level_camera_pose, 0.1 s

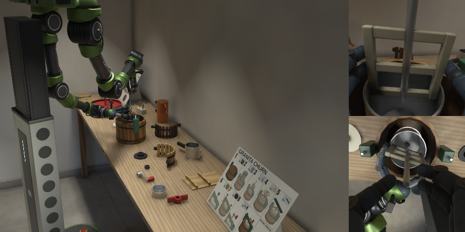R -261 628 2175, -1 100 0, 54 1 -84, 26, tips 0 -22 146, 12 21 146, -12 21 147. L -270 771 2171, 99 0 16, 16 0 -99, 92, tips 0 54 145, 12 -55 147, -12 -55 147. Base. Camera 1753, 1 34 94, 100 -2 0
R435657794499600500554501416026t500500500i500500500m500500500 L433693793599500516516500401092t500500500i500500500m500500500 B500500500

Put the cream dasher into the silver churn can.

R435661794499600500554501416027 L432693793599500516516500401077t500477499i500520500m500520500
